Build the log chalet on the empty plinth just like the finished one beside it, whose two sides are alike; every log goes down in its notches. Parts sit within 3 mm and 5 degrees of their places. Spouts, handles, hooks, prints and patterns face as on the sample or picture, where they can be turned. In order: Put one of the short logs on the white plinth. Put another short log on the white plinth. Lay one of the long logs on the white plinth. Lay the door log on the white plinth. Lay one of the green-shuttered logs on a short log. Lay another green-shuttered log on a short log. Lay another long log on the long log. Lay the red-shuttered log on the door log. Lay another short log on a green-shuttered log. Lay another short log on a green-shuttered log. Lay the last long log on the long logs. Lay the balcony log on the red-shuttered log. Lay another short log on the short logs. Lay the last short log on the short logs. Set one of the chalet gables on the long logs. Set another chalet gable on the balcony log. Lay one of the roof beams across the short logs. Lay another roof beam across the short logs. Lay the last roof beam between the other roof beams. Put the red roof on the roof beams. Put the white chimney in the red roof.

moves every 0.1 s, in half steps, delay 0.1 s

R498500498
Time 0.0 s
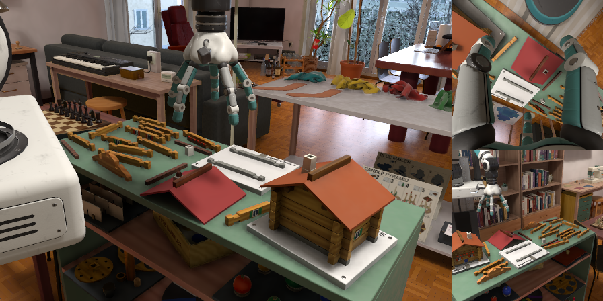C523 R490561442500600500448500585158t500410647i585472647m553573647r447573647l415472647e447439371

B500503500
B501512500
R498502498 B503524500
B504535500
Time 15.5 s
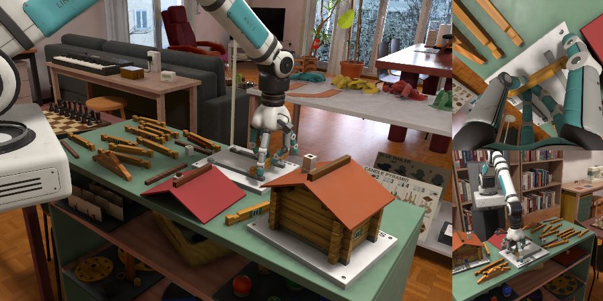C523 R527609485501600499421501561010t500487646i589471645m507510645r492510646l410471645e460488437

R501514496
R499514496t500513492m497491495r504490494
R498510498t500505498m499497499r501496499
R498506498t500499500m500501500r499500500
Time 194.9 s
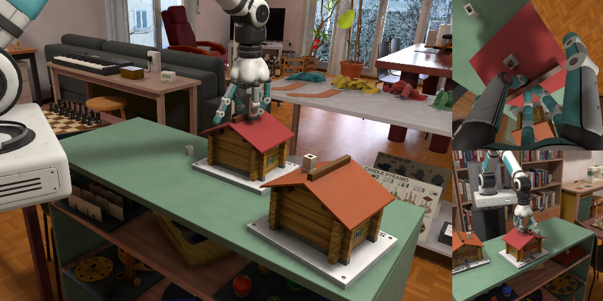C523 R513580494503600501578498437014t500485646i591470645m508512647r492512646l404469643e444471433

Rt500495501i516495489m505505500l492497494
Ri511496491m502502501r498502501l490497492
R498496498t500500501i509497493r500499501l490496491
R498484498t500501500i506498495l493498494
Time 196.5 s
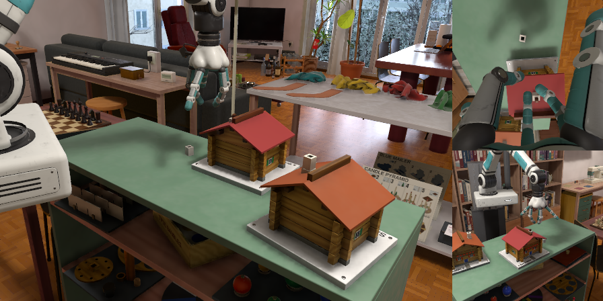C523 R483577510501600501600499497031t500477647i613464629m514519647r486519647l388464630e431467436

R446544526500462500500
R458556518500462500500
R469566514500464502500
R480580508500476502500
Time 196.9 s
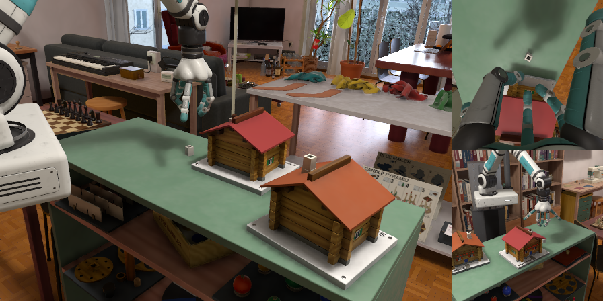C523 R474587515501600500598499522031t500477647i613464629m514519647r486519647l388464630e429469441

R491588502500488500500
R496576497
R498558498
R498538498
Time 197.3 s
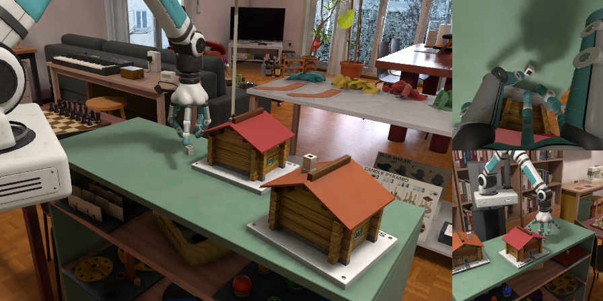C523 R472604516500600500595500530031t500477647i613464629m514519647r486519647l388464630e432476448

R500524498
R500512498
hold
hold
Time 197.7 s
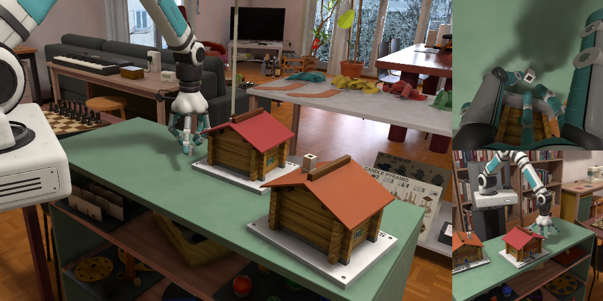C523 R472609516500600500595500530031t500477647i613464629m514519647r486519647l388464630e434479451

hold
R499508496
R499516496
R500522498
R500524498
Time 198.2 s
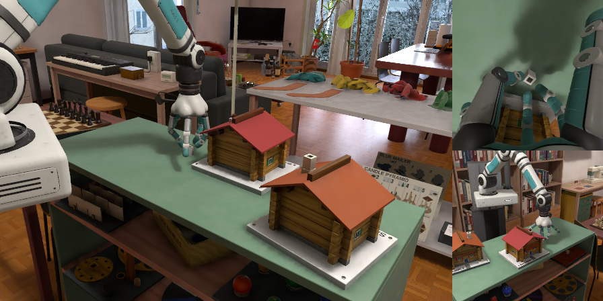C523 R472611516500600500595500530031t500477647i613464629m514519647r486519647l388464630e434480451

R498522498
R498516498t500503500m499498500r501498500
R500508498t500506500m497496500r503495500
R501506496m497496500
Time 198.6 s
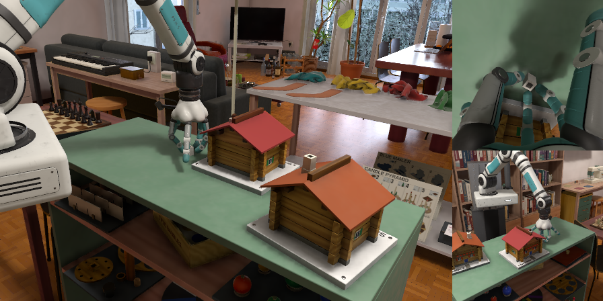C523 R472615516500600500595500530027t500479647i613464629m513517647r487518647l388464630e435482453

Rt500504500m497496500r503495500
R498502498t500506497m496496497r503496497l501500501
Rt500501500m499499500r501499500l499500499
R498500498m499499500r501500500
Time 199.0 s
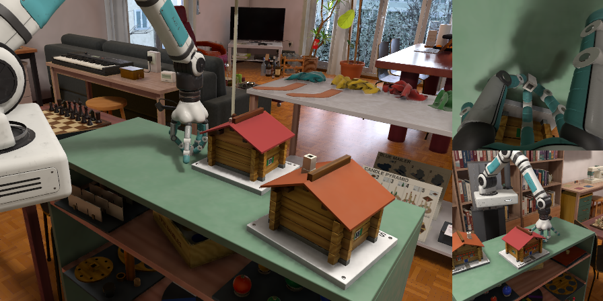C523 R472615516500600500595500530017t500484646i613464629m510514646r490513646l388464630e435482453

Rm500499500r499501501
Rt500504498i499500501m498496498r502498499l502500502
R498498498t500505497i496501504r502498498l506501505
R498484498t500503498i495502504m499498499r501499499
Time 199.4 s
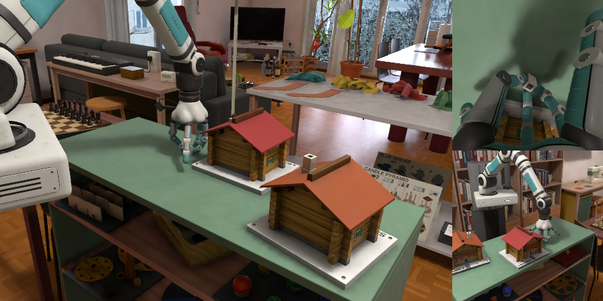C523 R472615516500600500595500530017t500484647i612464630m510514647r491513646l388464630e435482453

R500466498t500503499m499497499r500499500l505502504
R500438498i497501502m498496498r500499500l505502504
R501418496500498500500t500504499i494502504r501499500l506502504
R501406496500494500500t500503499l506502504
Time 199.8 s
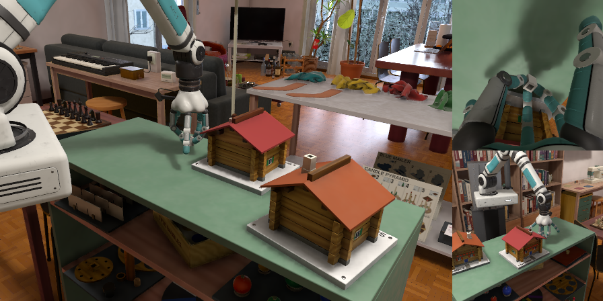C523 R472605516500600500595500530016t500485646i607466634m510515647r491512645l395466635e434478450

R503408494500488500500t500502499m498497499l503501502
R507430493500476500500t500501499i500500501m499497499r500501500l499500500
R512454492500466502500i502499499r499501500l497499498
R514468493500462502500i503499498m499498499l496499497
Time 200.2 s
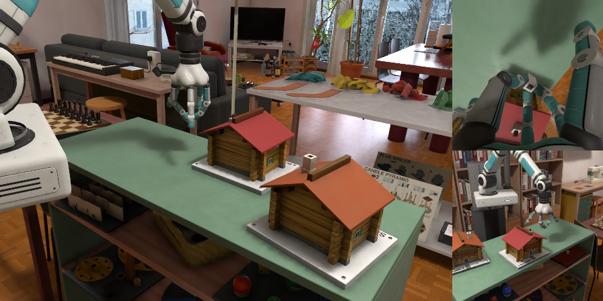C523 R473588515500600500590500543016t500484647i604467637m510515647r492512646l397467637e430470443

R514472493500462500500t500501500i503499497r499501501l496499497
R514474491500462500500i504499497l496499497
R516476489500462500500i504499497l496499497
R521478488500464500500
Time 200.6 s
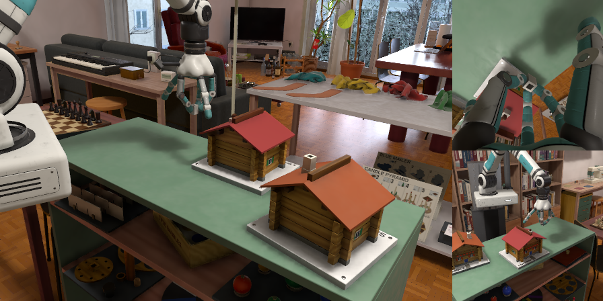C523 R477582514500600500574500567017t500484647i607465634m510515647r491513646l393466634e430468440

R523480488500464500500t500501499i502499498l498499498
R525480489500462498500l498499498
R525482487500462498500
R525484485500462500500
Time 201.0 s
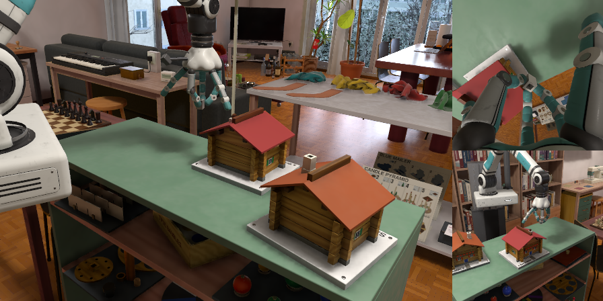C523 R482577512500600500552500585018t500484647i609464632m510515647r491513646l391465632e430467438

R525488487498462500500i501500499
R527488487498462500500
R527488485500464500500m500498499
R527488485500464500500
